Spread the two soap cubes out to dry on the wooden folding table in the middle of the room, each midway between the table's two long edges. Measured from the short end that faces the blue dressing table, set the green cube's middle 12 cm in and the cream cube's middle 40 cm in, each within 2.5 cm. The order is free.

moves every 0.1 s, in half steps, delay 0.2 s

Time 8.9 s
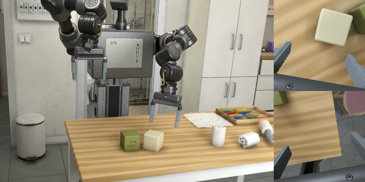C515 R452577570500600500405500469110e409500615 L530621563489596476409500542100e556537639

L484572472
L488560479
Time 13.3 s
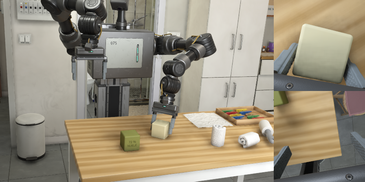C515 R452577570500600500405500469110e409500615 L532639588485594469410500543083e583545646

R512510498 L503484505
R524524494497500499500 L506466510
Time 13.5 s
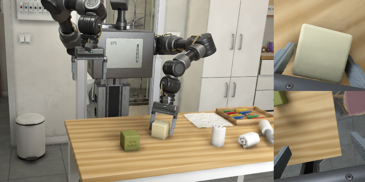C515 R452577570500600500405500469110e409500615 L532639588485594469410500543088e583545646

R545544486492500498500 L511438519
R563562481486500496500 L515416526
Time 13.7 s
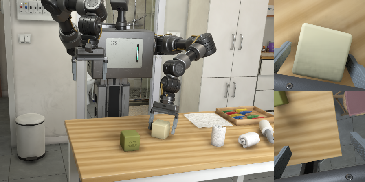C515 R453578570500600500405500469103e409501614 L532638589485594469410500543100e583544647

R575572479483500494500 L514404529e523428533
R579576477480500493500 L517408530e521430534
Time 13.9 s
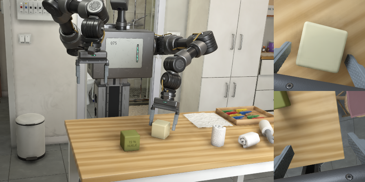C515 R457582568501600498405500469100e411503612 L533632590485594469410500543100e585541648

R578576475480500493500e534558467 L511428524
R578574475478500494500e539564467 L506454515
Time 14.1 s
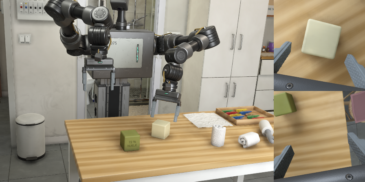C515 R464589566502600493405500469100e414508609 L534623593485594469410500543100e588534652

R579576474478500494500e540574469 L504480507
R577574473480500493500
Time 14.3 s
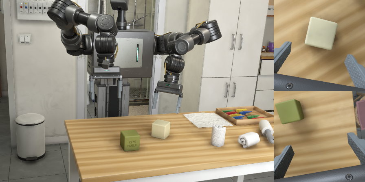C515 R472596564504599486405500469100e418513606 L536614596485594469410500543100e590528655

R574574477483500494500
R571566479484500493500
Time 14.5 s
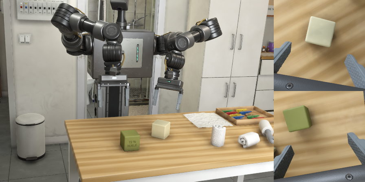C515 R480604561506597478405499469100e423520603 L536612597485594469410500543100e590526656

R553550484488500495500
R534532488
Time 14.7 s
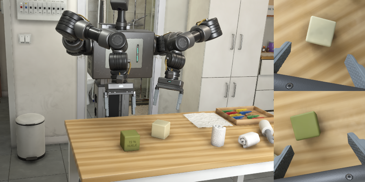C515 R486610559508596474405500469100e429527601 L536612597485594469410500543100e590526656

R515514494
hold
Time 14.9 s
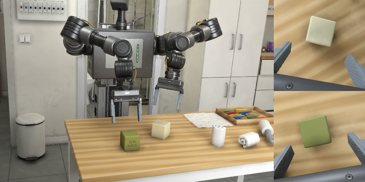C515 R494618557510595469405500469100e433532600 L536612597485594469410500543100e590526656

hold
hold
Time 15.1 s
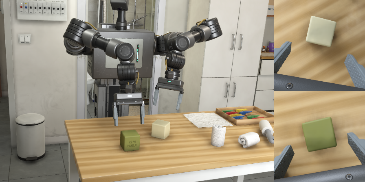C515 R496620556510594468405500469100e436533600 L536612597485594469410500543100e590526656

hold
R502512495
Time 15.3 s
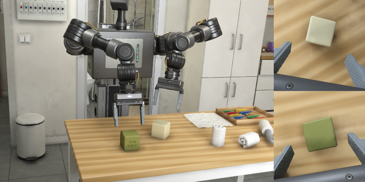C515 R496620557510594468405500469100e435533600 L536612597485594469410500543100e590526656

R502526492
R505550484
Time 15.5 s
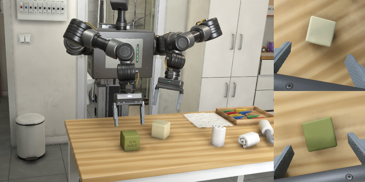C515 R496620556510594468405500469100e435533600 L536612597485594469410500543100e590526656

R506564478e505568488
R503566477e505574488
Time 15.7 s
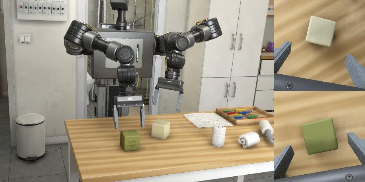C515 R496622556510594468405500469100e436535600 L536612597485594469410500543100e590526656

R503558480498500501500e508562493
R503540485e509532500
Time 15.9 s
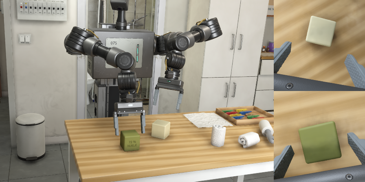C515 R497630553510594468405500469100e437541599 L536612597485594469410500543100e590526656

R503524494499500498460e504516500
R501512497499500498460e502508499
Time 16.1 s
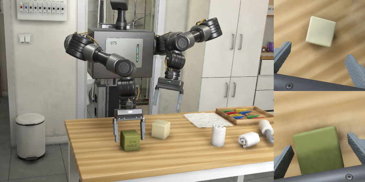C515 R497636551510594468405500469100e438548598 L536612597485594469410500543100e590526656

R500510500500500500460e502512499
R500506500500500500460e500504500
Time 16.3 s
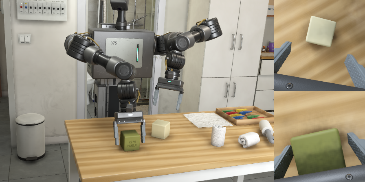C515 R498638550511594468405500469097e439550598 L536612597485594469410500543100e590526656

R500502500500500500460
R500500500500500500490
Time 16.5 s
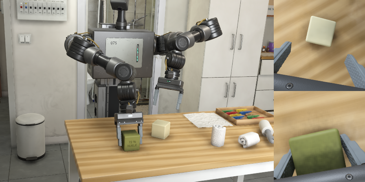C515 R498639550510594468405500469068e439551598 L536612597485594469410500543100e590526656

R500500500500500500490
R500500500500500500490
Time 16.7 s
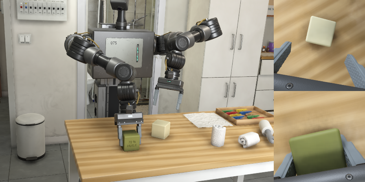C515 R497639550510594468405500469066e439551598 L536612597485594469410500543100e590526656

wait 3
R500490500
R497476502
R485454506
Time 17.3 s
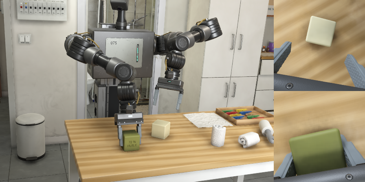C515 R497639550511594468405500469066e439551598 L536612597485594469410500543100e590526656

R468442516 L498498501
R441452526
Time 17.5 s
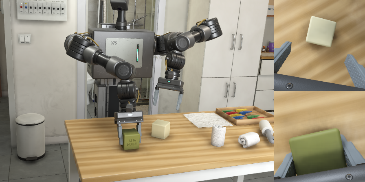C515 R497636550511594468405500469066e439550598 L536612597485594469410500543100e590526656

R419478536
R407498538500498500500
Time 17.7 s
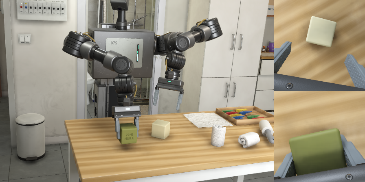C515 R493630552511594467405500469066e435546597 L536612597485594469410500543100e590526656

R407506538e402490500
R417508535e413492505
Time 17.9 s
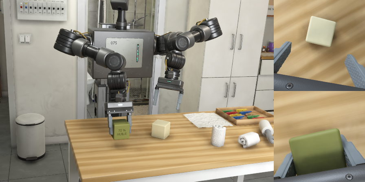C515 R484629556511594467405500469066e425543596 L536612597485594469410500543100e590526656

R431506532e430494507
R451502523
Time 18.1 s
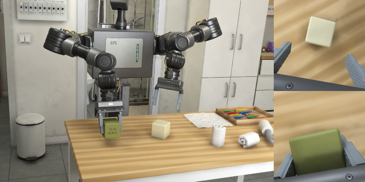C515 R475630559511594467405500468066e415543596 L536612597485594469410500543100e590526656

R469500515
R486500508
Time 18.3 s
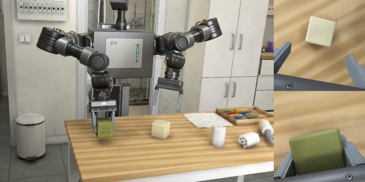C515 R470631562511594467405500468066e407542597 L536612597485594469410500543100e590526656

hold
hold
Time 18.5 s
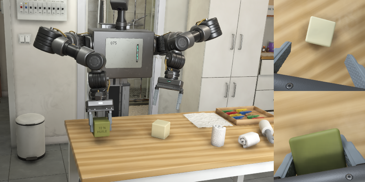C515 R466631563511594467405500468066e404542597 L536612597485594469410500543100e590526656

hold
R500512500
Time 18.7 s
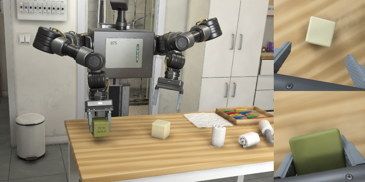C515 R465631563511594467405500468066e403542597 L536612597485594469410500543100e590526656

R500526500
R498534501
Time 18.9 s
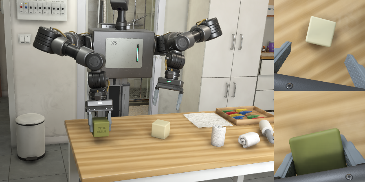C515 R466631563511594467405500468066e403542597 L536612597485594469410500543100e590526656

R500528500
R499522503
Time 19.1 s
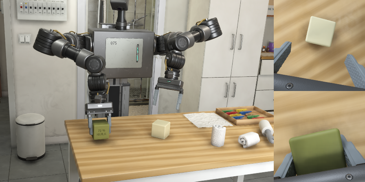C515 R466635563511594468405500468066e404544597 L536612597485594469410500543100e590526656

R501512502
hold
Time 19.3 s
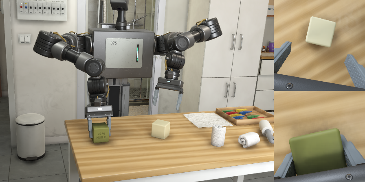C515 R465638563511594468405500468066e404546596 L536612597485594469410500543100e590526656

hold
R500500500500500500522
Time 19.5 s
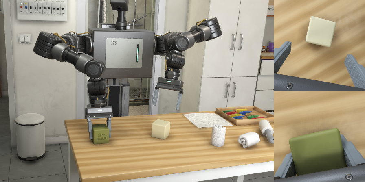C515 R465639563511594468405500468066e404548596 L536612597485594469410500543100e590526656

hold
hold
hold
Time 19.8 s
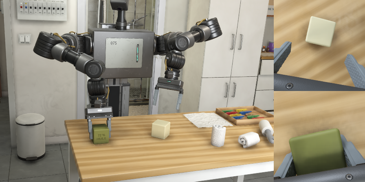C515 R465639563511594468405500468066e404548596 L536612597485594469410500543100e590526656

R499498503500500500512
R496484509
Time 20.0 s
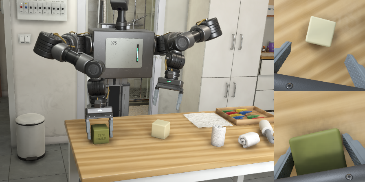C515 R466639563511594468405500468088e404548596 L536612597485594469410500543100e590526656

R495464519
R491436533
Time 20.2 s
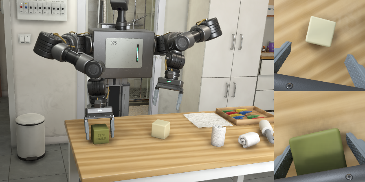C515 R465639563511594468405500468100e404548596 L536612597485594469410500543100e590526656

R487412546500500500510e475432516
R484400553
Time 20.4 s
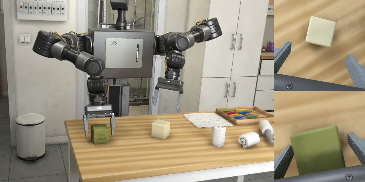C515 R465636565511594468405500468100e402546597 L536612597485594469410500543100e590526656

R483406551
R487428539
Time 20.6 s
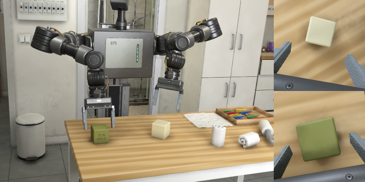C515 R464627569511594467405500468110e400540598 L536612597485594469410500543100e590526656

R490452524
R495476512
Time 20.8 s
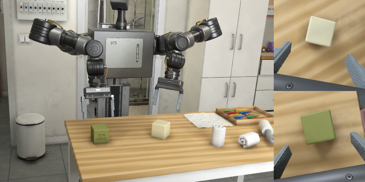C515 R462617575511594467405500468110e397533600 L536612597485594469410500543100e590526656

hold
R501498502
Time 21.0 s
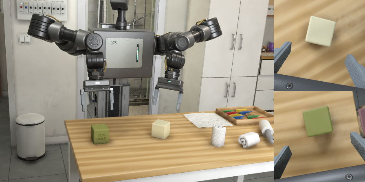C515 R461612577511594467405500468110e396529602 L536612597485594469410500543100e590526656

hold
hold
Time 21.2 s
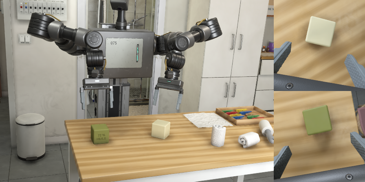C515 R461611578511594467405500468110e395528602 L536612597485594469410500543100e590526656

R500500500
hold
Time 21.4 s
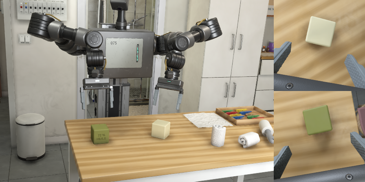C515 R461611578511594467405500468110e396528602 L536612597485594469410500543100e590526656

hold
hold
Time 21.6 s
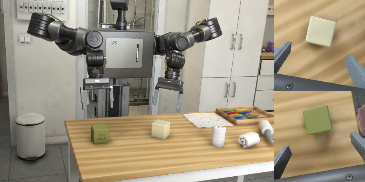C515 R461611578511594467405500468110e396528602 L536612597485594469410500543100e590526656

hold
hold
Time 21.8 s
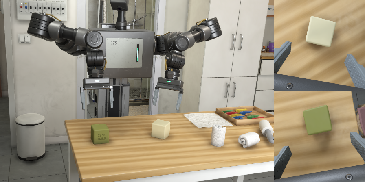C515 R461611578511594468405500468110e396528602 L536612597485594469410500543100e590526656

hold
hold
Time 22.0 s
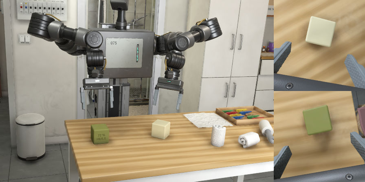C515 R461611578511594468405500468110e396528602 L536612597485594469410500543100e590526656

done
